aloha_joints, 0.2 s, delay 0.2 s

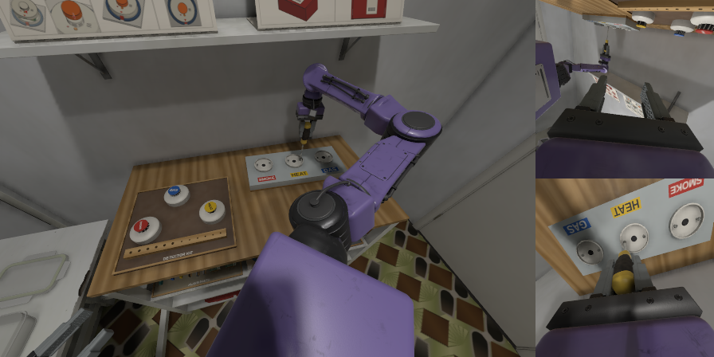R joints 67 120 111 88 -43 -111 65, 238 -702 210, 1 0 -100, 86 51 0, 30. L joints 80 73 75 122 14 -47 -103, 396 81 194, 0 -100 -6, 100 0 -1, 60. Torso joints 805. Base. Head -62 49. Camera 86 -69 648, 30 -58 -76, -89 -46 0
[1.389, 1.281, 1.317, 2.123, 0.249, -0.828, -1.798, 0.64, 1.175, 2.097, 1.929, 1.537, -0.747, -1.931, 1.133, 0.32, 0.805, 0.000, 0.000, 0.000, -1.091, 0.856]

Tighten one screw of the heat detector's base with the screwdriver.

[1.389, 1.278, 1.318, 2.122, 0.248, -0.824, -1.798, 0.64, 1.190, 2.091, 1.909, 1.535, -0.760, -1.926, 1.042, 0.22, 0.805, 0.000, 0.000, 0.000, -1.090, 0.856]
